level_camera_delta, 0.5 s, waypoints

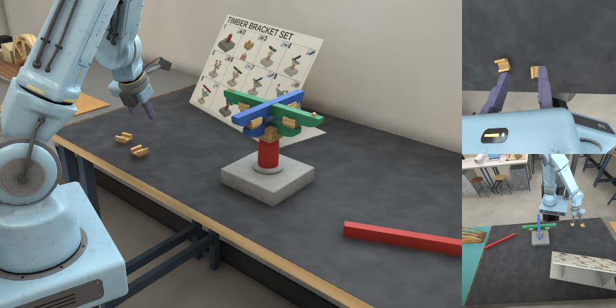R -197 422 1066, 23 91 35, 84 0 -54, 48. Base. Camera 1352, 0 45 90, 100 0 0

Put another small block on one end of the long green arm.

R425559549499495501500 B500500500
